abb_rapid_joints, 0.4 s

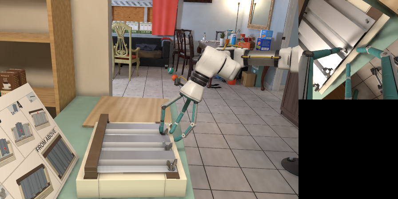R joints 90 30 -87 122 61 -84 -109, 597 39 83, 39 16 -91, -84 -34 -42, 55, tips 0 -34 199, 29 17 199, -29 17 200. Torso joints 260. Base. Camera 517 854 483, 18 -93 -32, -98 -21 4
MoveAbsJ [90.4,29.8,-87.4,122.3,61.5,-83.9,-109.3], vmax, fine, tool0;
g_MoveTo 54.6;
Set_thumb [0.0,-33.6,199.3];
Set_index [29.3,16.6,199.4];
Set_middle [-29.4,16.9,199.9];
Set_torso [259.6];
Set_base [0.0,0.0,0.0];

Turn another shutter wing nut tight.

MoveAbsJ [90.4,26.8,-87.6,121.5,59.8,-91.1,-93.8], vmax, fine, tool0;
g_MoveTo 61.0;
Set_thumb [0.0,-43.5,200.3];
Set_index [29.7,17.0,199.3];
Set_middle [-29.3,16.9,200.0];
